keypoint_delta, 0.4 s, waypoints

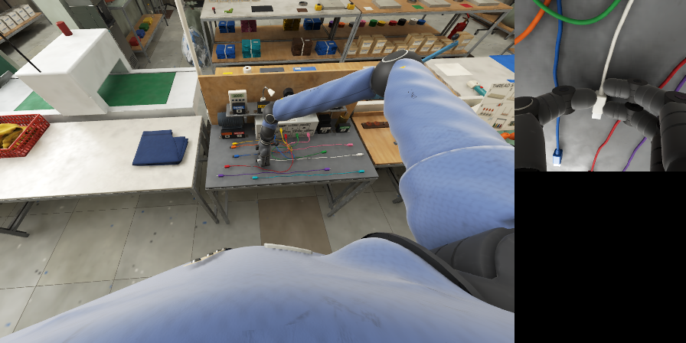R 22 873 609, -12 99 0, 25 3 -97, 6, tips 0 -16 158, 15 12 159, -15 14 159. Base. Camera 877, 0 85 52, 100 0 0

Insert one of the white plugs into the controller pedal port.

R501489499501501494498500506t500513492i500490494m500488494
